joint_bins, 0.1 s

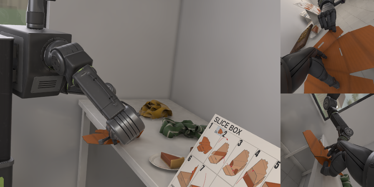R joints 15 61 -62 120 36 -4 -16, 382 -103 886, 47 33 -82, 21 86 47, 9, tips 14 24 89, 15 54 89, 5 37 60, -8 34 54, -18 33 49. L joints 44 22 -63 86 72 -63 -42, 470 -12 872, 0 1 -100, -2 100 1, 54, tips 13 7 104, 13 -82 106, 5 -37 62, -9 -34 56, -18 -33 50. Torso joints 802. Base. Camera -618 -1321 1469, 66 71 -23, 74 -66 10

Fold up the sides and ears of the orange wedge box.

104 111 155 134 112 110 132 25 127 117 132 126 138 133 128 128 130 128 128 131 127 128 130 128 128 128 128 128 128 128 124 128 128 128 128 128 128 128 128 128 128 128 128 128 128 128 128 128 128 128
